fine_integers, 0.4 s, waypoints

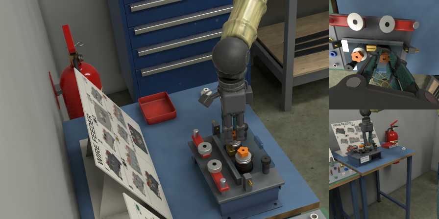R 789 -190 147, 0 -1 -100, -49 -87 0, 24. Camera 1400 611 1009, -37 -70 -61, -84 54 -11
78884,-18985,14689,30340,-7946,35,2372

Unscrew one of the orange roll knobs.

79017,-19029,14565,30706,6539,9,0
